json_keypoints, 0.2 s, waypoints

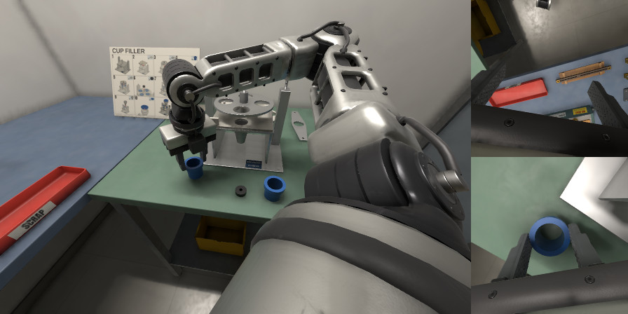R 381 -244 59, 20 -5 -98, -25 -97 -1, 50. L 288 184 357, 0 0 -100, 0 100 0, 110. Base. Head -51 40. Camera 93 -67 339, 48 -60 -64, -78 -62 0
{"right": {"points": [356.9, -238.0, 176.2, 389.9, -210.0, 58.9, 372.2, -277.2, 58.5]}, "left": {"points": [287.7, 184.0, 476.6, 287.6, 249.1, 356.6, 287.7, 119.1, 356.6]}, "base": [0.0, 0.0, 0.000], "head": [-0.897, 0.697]}

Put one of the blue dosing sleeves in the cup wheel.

{"right": {"points": [357.8, -236.2, 259.3, 389.4, -214.4, 141.7, 374.3, -272.0, 142.1]}, "left": {"points": [287.1, 184.9, 476.8, 287.0, 249.9, 356.8, 287.1, 119.9, 356.8]}, "base": [0.0, 0.0, 0.001]}
